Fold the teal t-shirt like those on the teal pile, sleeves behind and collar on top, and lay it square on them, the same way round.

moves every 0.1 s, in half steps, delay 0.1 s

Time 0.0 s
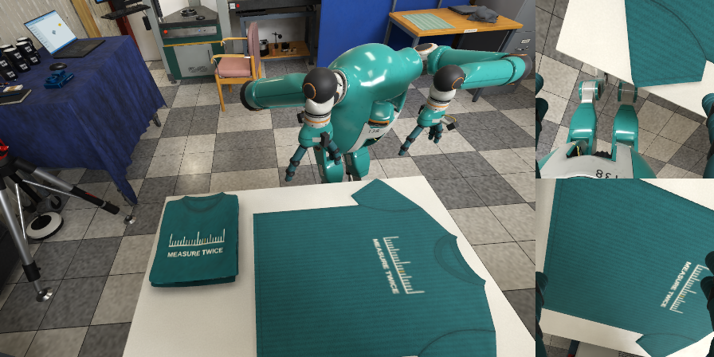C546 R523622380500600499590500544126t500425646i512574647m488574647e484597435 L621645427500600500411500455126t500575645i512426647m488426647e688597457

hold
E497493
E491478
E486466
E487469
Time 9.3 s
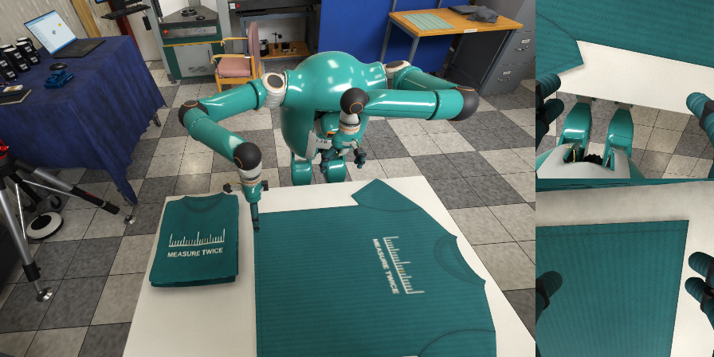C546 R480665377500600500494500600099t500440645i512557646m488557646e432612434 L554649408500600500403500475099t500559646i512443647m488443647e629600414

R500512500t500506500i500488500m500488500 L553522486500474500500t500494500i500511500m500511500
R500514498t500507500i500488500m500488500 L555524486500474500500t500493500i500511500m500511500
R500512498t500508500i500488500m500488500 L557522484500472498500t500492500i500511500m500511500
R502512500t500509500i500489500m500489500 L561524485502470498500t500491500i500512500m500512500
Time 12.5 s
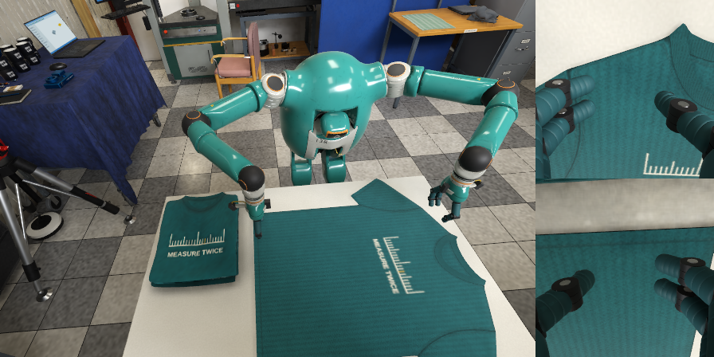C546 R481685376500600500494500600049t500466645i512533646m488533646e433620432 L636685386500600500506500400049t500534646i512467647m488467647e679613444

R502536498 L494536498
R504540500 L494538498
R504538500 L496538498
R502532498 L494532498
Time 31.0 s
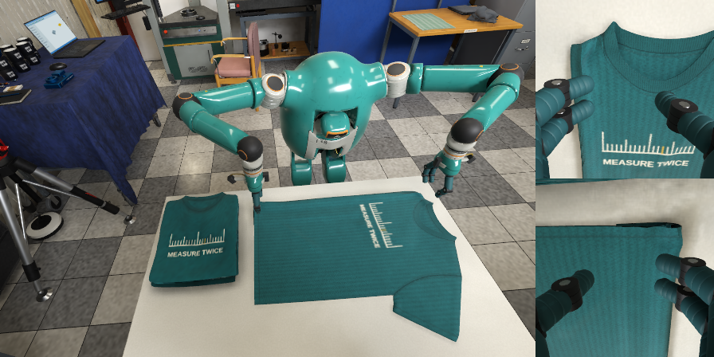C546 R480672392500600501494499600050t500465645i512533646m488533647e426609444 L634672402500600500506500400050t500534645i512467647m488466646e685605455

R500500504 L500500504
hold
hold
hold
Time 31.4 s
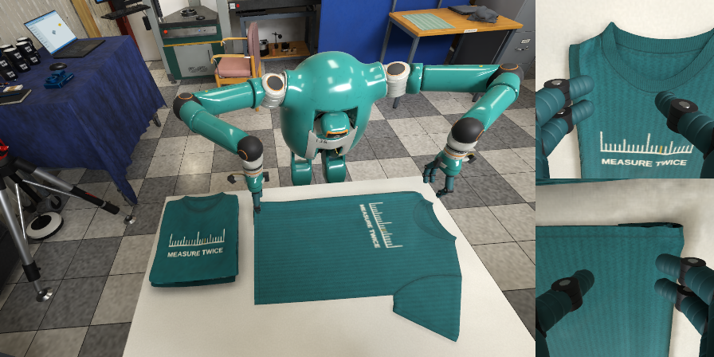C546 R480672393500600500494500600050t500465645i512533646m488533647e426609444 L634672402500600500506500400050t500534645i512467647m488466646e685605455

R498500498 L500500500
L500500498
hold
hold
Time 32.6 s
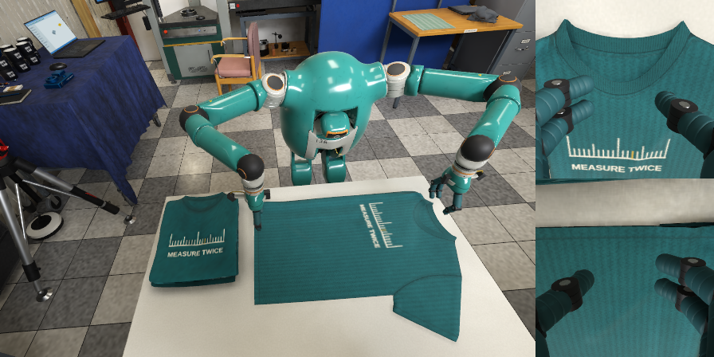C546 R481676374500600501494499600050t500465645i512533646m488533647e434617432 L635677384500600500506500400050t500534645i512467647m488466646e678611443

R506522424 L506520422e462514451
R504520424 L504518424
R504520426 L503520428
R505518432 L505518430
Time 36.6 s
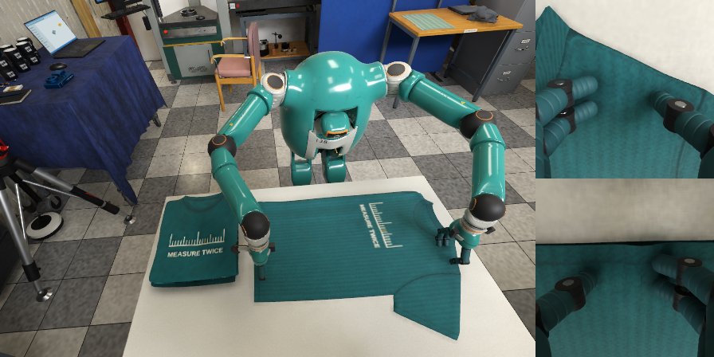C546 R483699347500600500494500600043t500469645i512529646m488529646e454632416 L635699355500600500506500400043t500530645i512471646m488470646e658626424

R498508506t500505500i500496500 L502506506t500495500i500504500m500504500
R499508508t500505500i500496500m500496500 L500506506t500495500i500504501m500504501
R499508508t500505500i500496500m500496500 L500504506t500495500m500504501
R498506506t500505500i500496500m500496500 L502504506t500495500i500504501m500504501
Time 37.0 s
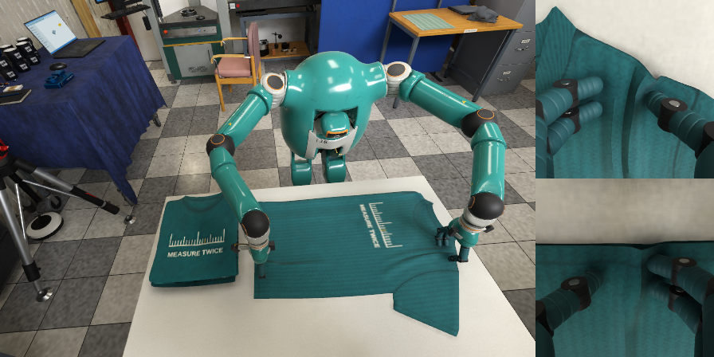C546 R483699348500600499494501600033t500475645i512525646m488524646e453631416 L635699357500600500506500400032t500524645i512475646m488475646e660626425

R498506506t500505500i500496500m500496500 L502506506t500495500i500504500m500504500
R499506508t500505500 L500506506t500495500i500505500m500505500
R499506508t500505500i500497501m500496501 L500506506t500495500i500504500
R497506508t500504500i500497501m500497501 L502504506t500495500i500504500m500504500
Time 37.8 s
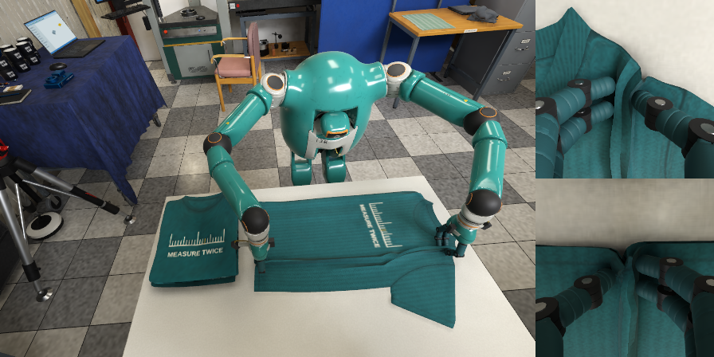C546 R483699351500600499494501600015t500484646i512516646m488516646e450631418 L635699359500600500506500400012t500514646i512485646m488484646e662625426

R497506508t500505500i500496500m500496500 L501506508t500495500i500505500m500505500
R497506508t500505500i500496500m500495500 Lt500494500i500505500m500505500
Rt500505500i500496500m500495500 L500506504t500494499i500505500m500505500
Rt500505500i500496500m500495500 Lt500498499i500505500m500505500
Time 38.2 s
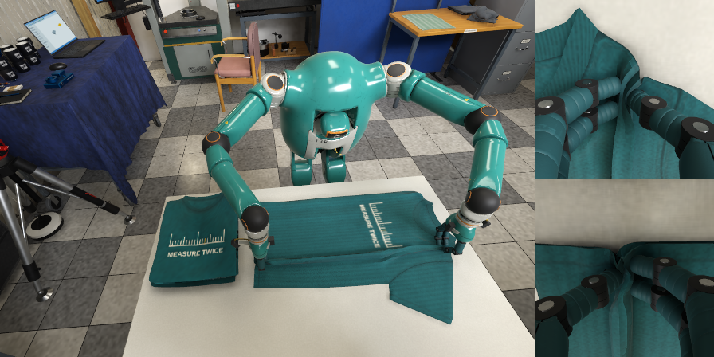C546 R483699352500600499494501600004t500490646i512512646m488511646e449631419 L635699360500600500506500400004t500510647i512490647m488488647e663625427

Rt500500499i500495500m500495500 L502506502i500506500m500506500
Rt500500499i500495500m500494499 Li500507499m500507499
Ri500494499m500493499 Li500502499m500507499
Ri500494499m500493499 Lt500495498i500503499m500503499
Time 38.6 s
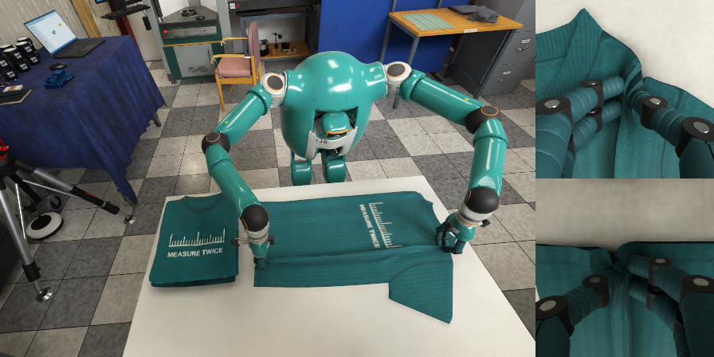C546 R483699353500600500494500600001t500489646i512508647m488506647e449631419 L635698361500600500506500400003t500512647i512492647m488492648e663625427

Ri500494499m500498499 Lt500483493i500511495m500511495
Rt500502499i500494499m500499499 Lt500473485i500520490m500519490
Ri500498499m500498499 Lt500466478i500526485m500525485
Rt500514494i500490495m500488495 Lm500525486
Rt500525487i500481490m500479490 Lt500467479
Rt500531481i500475486m500474486 Li500526486
hold
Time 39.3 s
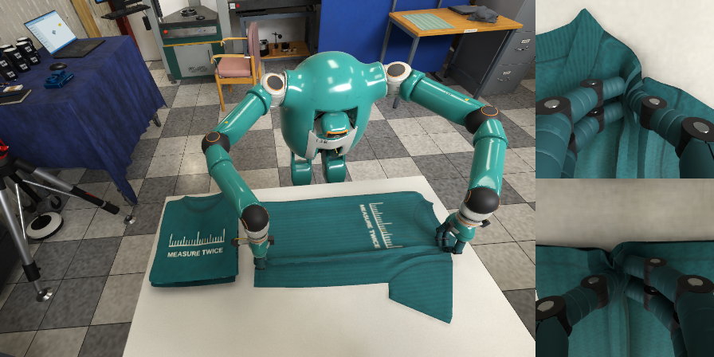C546 R483699352500600500494500600000t500489646i512505647m488505647e449631419 L635699361500600500506500400000t500511646i512493647m488493647e663625427

hold
Ri500477487m500476486
hold
R500506500
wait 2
R500496500 L502496500
R498484502 L502486502
R498472502 L502472502
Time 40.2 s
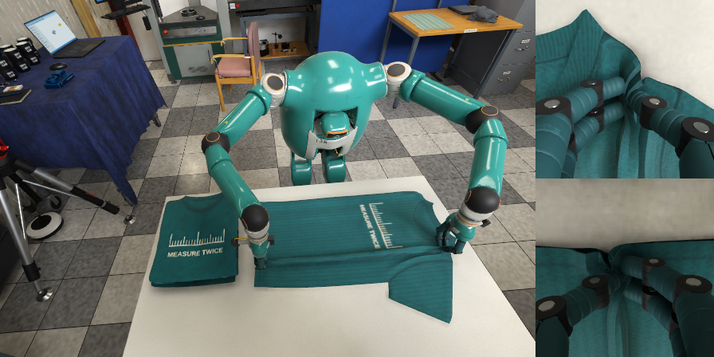C546 R483698353500600500494500600000t500490645i512504646m488504646e449631419 L635698361500600500506500400000t500511646i512493647m488493647e663625428

R498462504 L502460506
R499454508 L501452510
R499448510 L499448512
R499446512e487466507 L499446514
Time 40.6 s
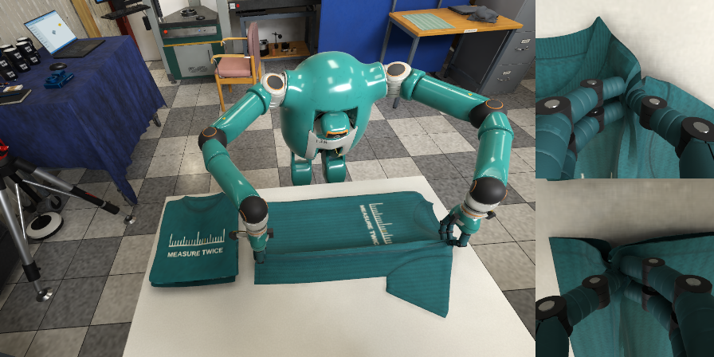C546 R483687354500600500494500600000t500490645i512504646m488504646e447625420 L635687363500600500506500400000t500511646i512492647m488493647e666619430

R497450514 L499450516
R499468510 L501468510
hold
L500500500
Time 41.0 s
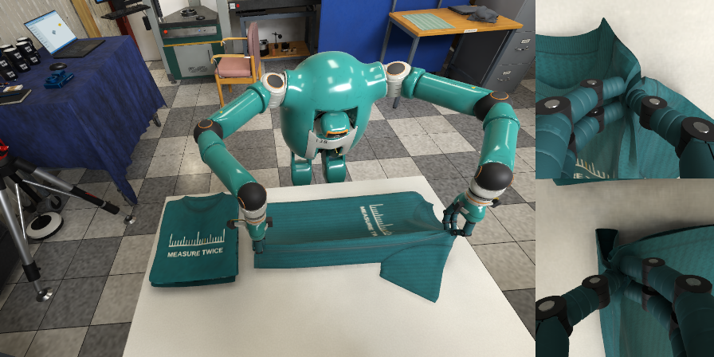C546 R482680356500600500494500600000t500490645i512504646m488504646e445621421 L635680365500600500506500400000t500511646i512492647m488493647e668615431

hold
hold
hold
hold
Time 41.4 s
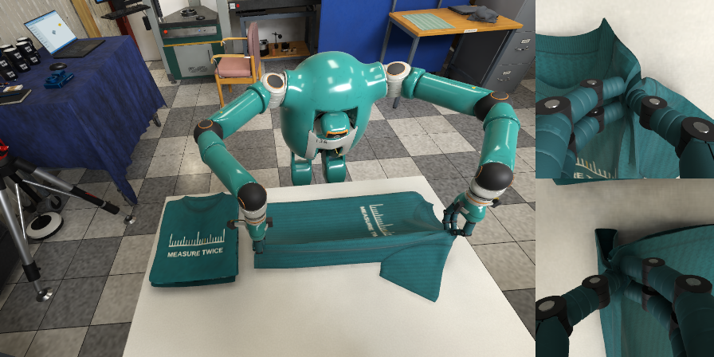C546 R482680356500600500494500600000t500490645i512504646m488504646e445621421 L635680365500600500506500400000t500511646i512492647m488493647e668615431

hold
hold
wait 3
R497482508 L499482508
R499462516 L499464518
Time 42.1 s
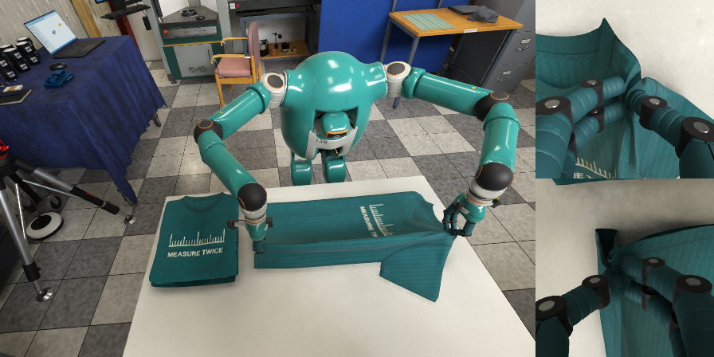C546 R482680356500600500494500600000t500490645i512504646m488504646e445621421 L635680365500600500506500400000t500510646i512492647m488493647e668615431

R498450522 L498452524
R498452526 L500452528
R498452528 L500452530
R498454530 L498454532e514468521
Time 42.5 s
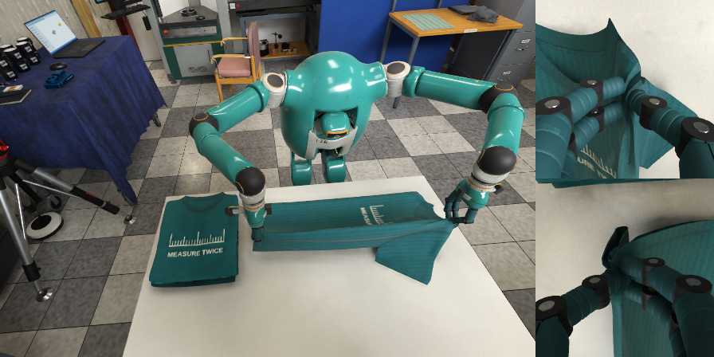C546 R482669362500600500494500600000t500490645i512504646m488504646e441615425 L635668372500600500506500400000t500511646i512492647m488493647e672609436

R497456534 L497456536
R495456536 L497456538
R497460538 L499462540
R497460538 L499460540
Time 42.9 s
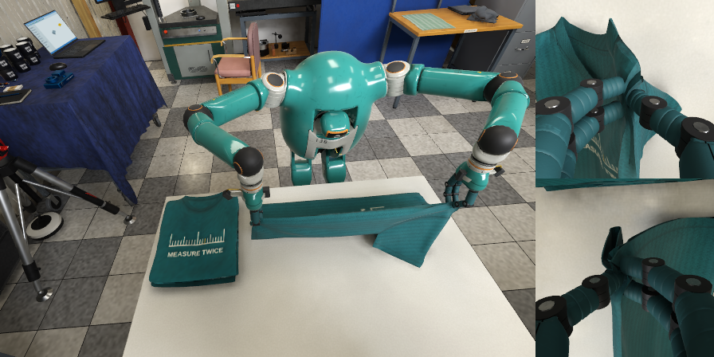C546 R481659370500600500494500600000t500490645i512504646m488504646e436610429 L634659380500600500506500400000t500511646i512492647m488493647e676604441

R497460540 L497462540
R497462542 L497464542
R497466544 L497466544
R497468546 L499466544
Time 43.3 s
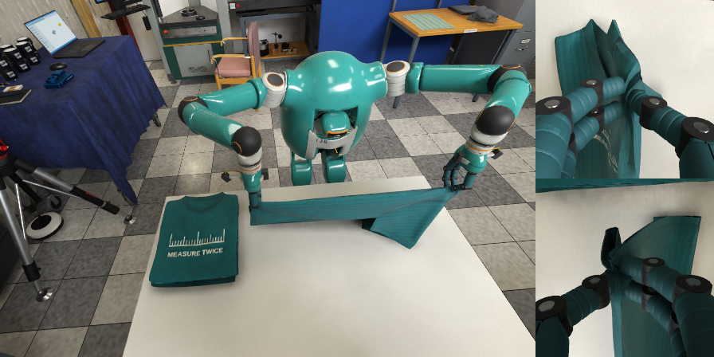C546 R481651379500600500494500600000t500490645i512504646m488504646e432606435 L633651389500600500506500400000t500511646i512492647m488493647e679600447

R496472548 L498470548
R496474548 L496474548
R497476546 L497478546
R497480544 L497480544
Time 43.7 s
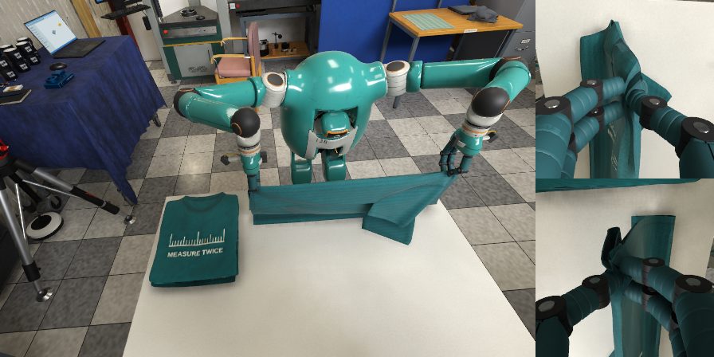C546 R480646388500600500494500600000t500490645i512504646m488504646e429603440 L633646398500600500506500400000t500511646i512492647m488493647e682597452

R497484544 L497482544
R497486542 L497484542
R497488540 L499488540
R497490538 L499492538
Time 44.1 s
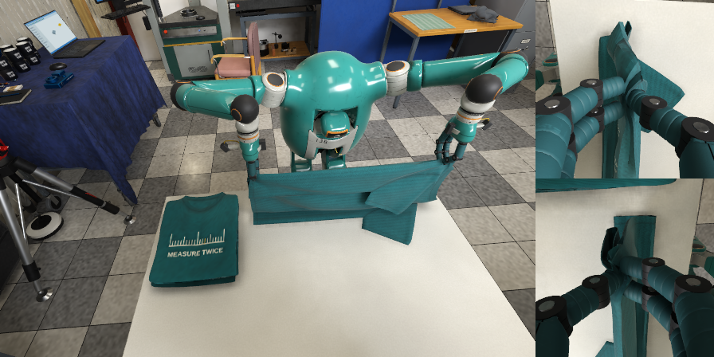C546 R480642399500600500494500600000t500490645i512504646m488504646e426599449 L632642409500600500506500400000t500511646i512492647m488493647e685595460

R498492532 L498494532
R498496526 L498494526
R499498516 L499498516
hold
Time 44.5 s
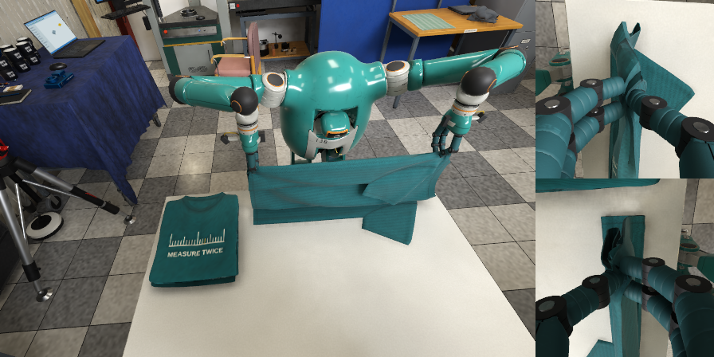C546 R479641405500600500494500600000t500490645i512504646m488504646e424597453 L632641415500600500506500400000t500511646i512492647m488493647e686594464

hold
hold
hold
hold
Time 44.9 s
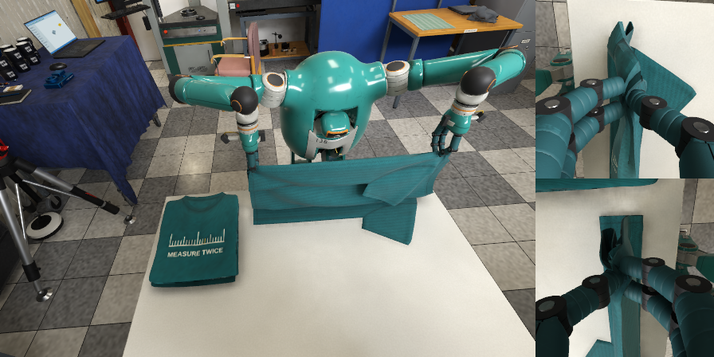C546 R479641405500600500494500600000t500490645i512504646m488504646e424597453 L632641415500600500506500400000t500511646i512492647m488493647e686594464

hold
hold
hold
hold
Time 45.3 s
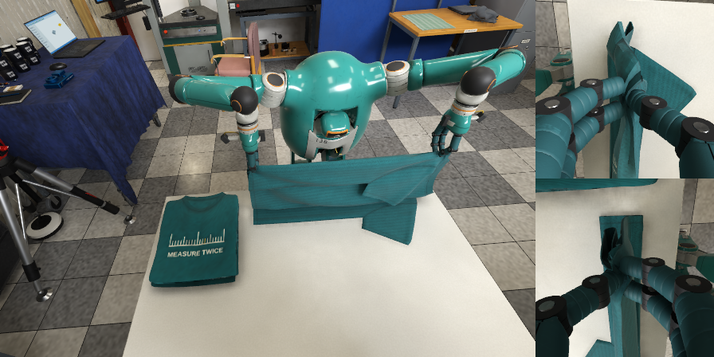C546 R479641405500600500494500600000t500490645i512504646m488504646e424597453 L632641414500600500506500400000t500511646i512492647m488493647e686594464

hold
hold
hold
hold
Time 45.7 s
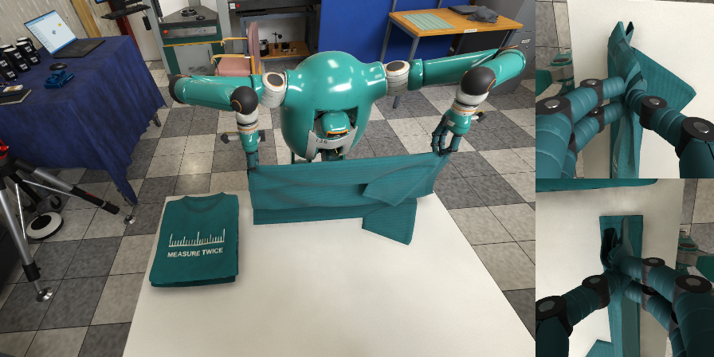C546 R479641405500600500494500600000t500490645i512504646m488504646e424597453 L632641414500600500506500400000t500511646i512492647m488493647e686594464

hold
hold
hold
hold
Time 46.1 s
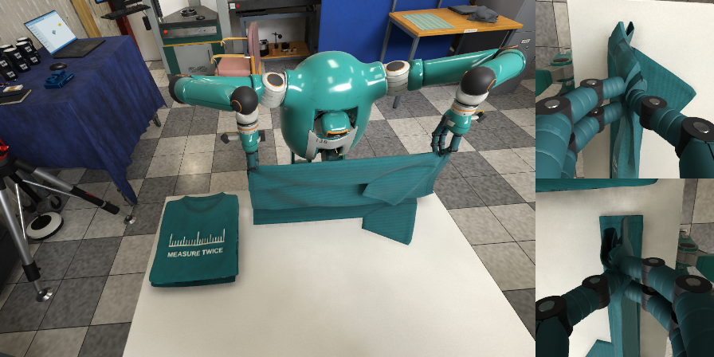C546 R479641405500600500494500600000t500490645i512504646m488504646e424597453 L632641414500600500506500400000t500511646i512492647m488493647e686594464

hold
hold
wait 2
R498490504 L500488504
R498480506 L500480506
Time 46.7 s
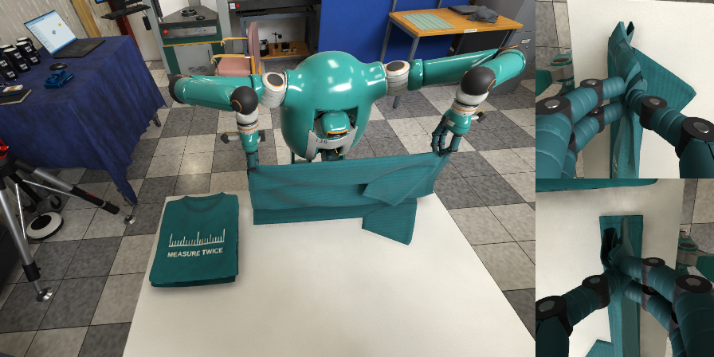C546 R479641405500600500494500600000t500490645i512504646m488504646e424597453 L632641415500600500506500400000t500511646i512492647m488493647e686594464

R500478506 L500478506
R500486502 L500484504
R500496498 L500496498
R500506496 L500508494
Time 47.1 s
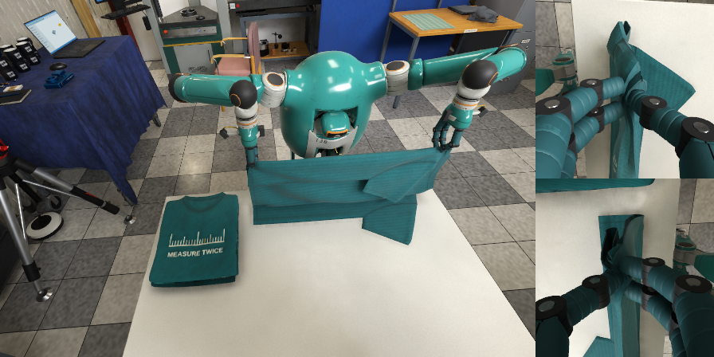C546 R479637406500600500494500600000t500490645i512504646m488504646e424596453 L632637416500600500506500400000t500511646i512492647m488493647e686593464

R501516492 L501518492
R501524488 L501524488
R501530482 L501530484
R502534478 L502534478
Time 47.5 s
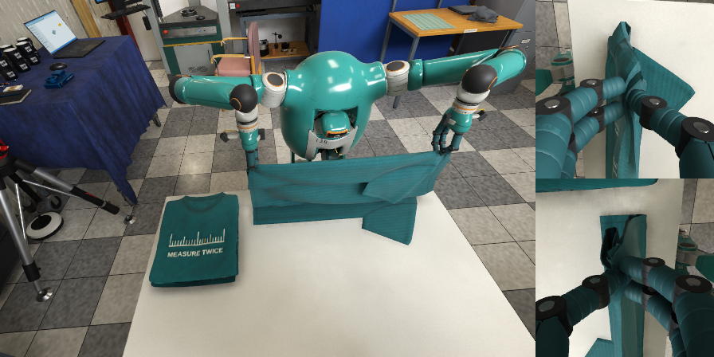C546 R479641404500600500494500600000t500490645i512504646m488504646e424598452 L632641413500600500506500400000t500511646i512492647m488493647e686595462

R502538470 L502536470e493504483
R503538464502500500500e510514473 L503538464502500500500e492508475
R503538462504500500500 L503538460504500500500
R501536460504500500500 L503538460
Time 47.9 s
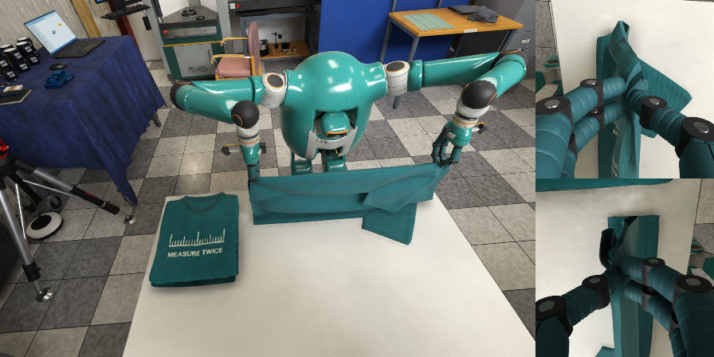C546 R480649398500600501494499600000t500490645i512504646m488504646e426601448 L632648408500600501506501400000t500510646i512492647m488493647e685596459

R503542462504500500500 L503540460504500500500
R503538462502500500500 L503538460
R503538462502500500500 L503538462502500500500
R503540462504500500500 L503538462502500500500
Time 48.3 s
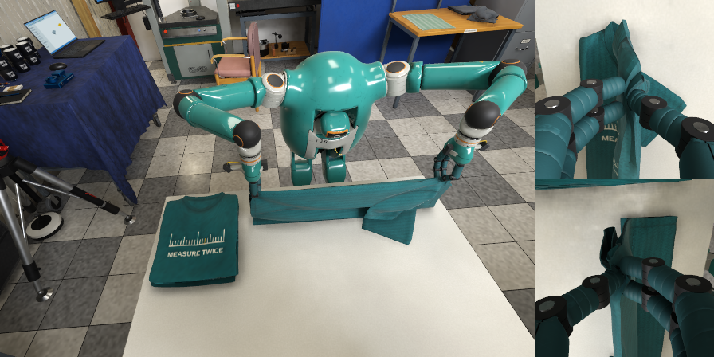C546 R480658388500600505494495600000t500490645i512504646m488504646e430607439 L633658398499600505506505400000t500510646i512492647m488493647e682602450

R503540462 L503540460504500498500
R501538462502500502500 L503540460
R501538460504500502500 L503538460502500500500
R503538462504500500500 L503538460504498500500
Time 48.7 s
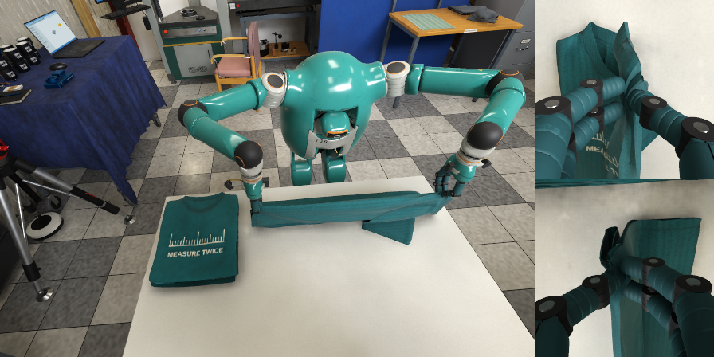C546 R481666380499600508494492600000t500490645i512504646m488504646e434613432 L633666389500600507506507400000t500510646i512492647m488493647e678607443

R503540462 L503538462
R503538462502500500500 L503538462502500500500
R503538462504500500500 L503538462502500500500
R503538462 L503540460504500500500
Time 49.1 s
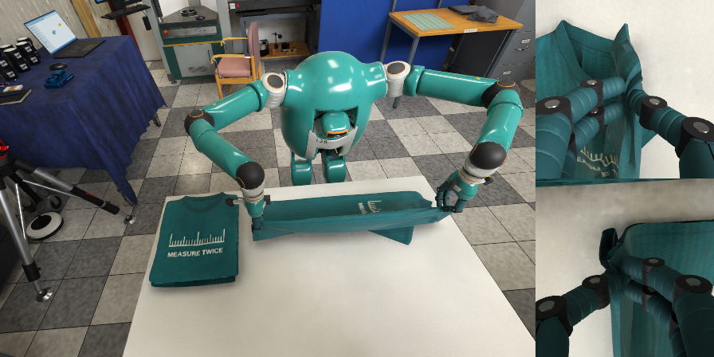C546 R481674372500599510494490599000t500490645i512504646m488504646e438617427 L634674381499599510507510401000t500510646i512492647m488493647e674611438

R501540460502500500500 L503538460
R501540460504500500500 L503538460502500500500
R503538462 L503540460502500500500
R503538462502500502500 L503540460504500500500
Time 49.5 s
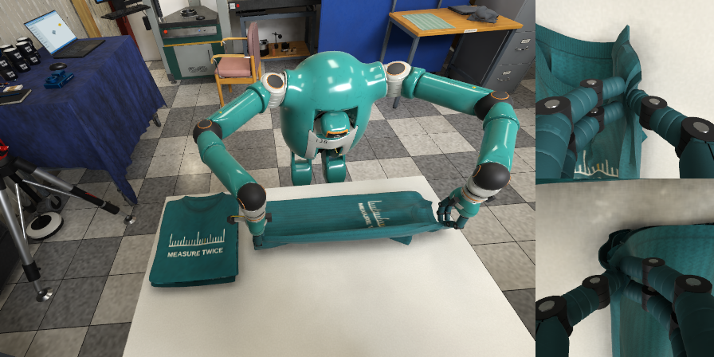C546 R482682364500599514494486599000t500490645i512504646m488504646e445622421 L635682373499599513507513401000t500510646i512492647m488493647e668616431

R503538462502500502500 L501538460
R503538460502500500500 L501538460502500500500
R503538460504500500500 L503538460504500498500
R503536464 L503536462
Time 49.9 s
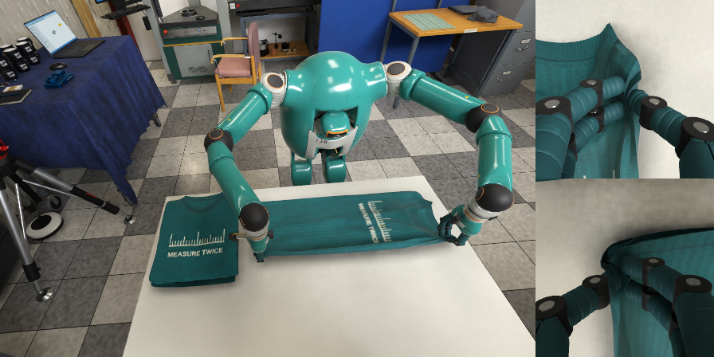C546 R482691355499599516494484599000t500490645i512504646m488504646e454627415 L635691364498599516506516401000t500510646i512492647m488493647e659622424

R502526474 L502526474
R499514486 L501514486
R500506494 L500506494
R500506498 L500504496
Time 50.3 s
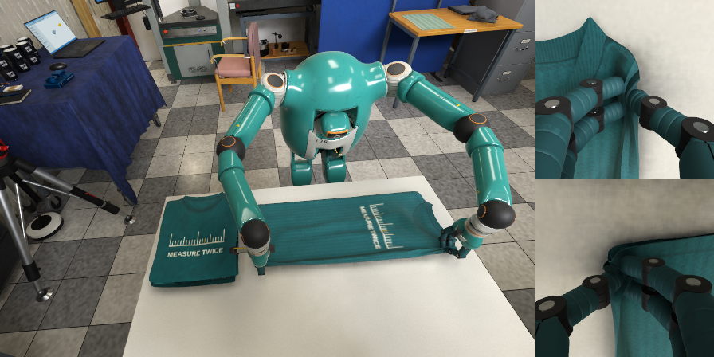C546 R483696349499598517494483598000t500490645i512504646m488504646e463630411 L635696358499598517507517402000t500510646i512492647m488493647e650626420

R500504498 L500504498
hold
hold
hold
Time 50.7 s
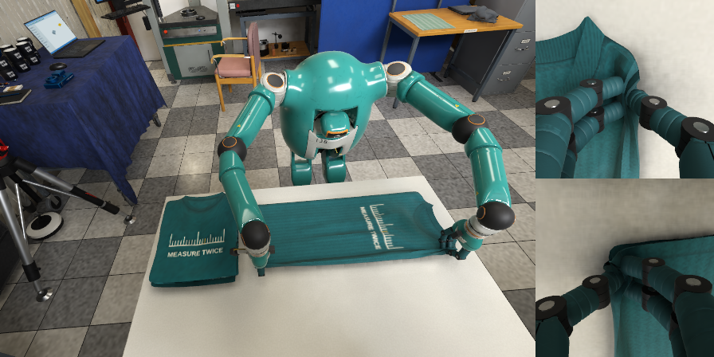C546 R483697349499599517494483598000t500490645i512504646m488504646e463630411 L635697358499599517507517402000t500510646i512492647m488493647e650627420

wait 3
Rt500525485i500482489m500481489 Lt500472483i500522488m500520489
Rt500506494i500500496m500499496 Lt500491493i500504495m500502496
Rt500484500i500521500m500521500 Lt500515499i500483499m500481500
Rt500475501i500528501m500524501 Lt500524500i500476500m500475501
Rt500473502i500528502m500529501 Lt500527501i500475501m500474501
